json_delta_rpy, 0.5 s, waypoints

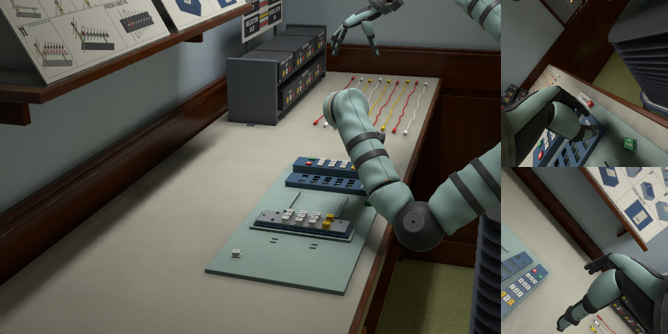R 517 -135 1095, 0 0 -100, 100 0 0, 81, tips 13 -10 103, 18 89 104, 3 90 105. L 449 53 867, -2 -3 -100, 28 96 -3, 11, tips 13 -23 105, 13 -56 105, 6 -36 62. Base. Camera 284 1442 1429, 28 -89 -37, -96 -30 -2

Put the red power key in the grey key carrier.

{"right": {"position": {"x": -0.1, "y": -1.0, "z": 0.0}}, "left": {"position": {"x": -20.5, "y": -72.6, "z": -16.8}, "rotation": {"roll": -0.5, "pitch": 0.0, "yaw": -4.0}, "thumb": {"thumb_x": 0.1, "thumb_y": 0.6, "thumb_z": 0.0}, "index": {"index_x": -0.1, "index_y": 0.0, "index_z": 0.0}, "middle": {"middle_x": 0.0, "middle_y": -0.2, "middle_z": -0.2}}, "base": {"forward": 0.0, "left": -0.2, "turn_left": 0.0}}
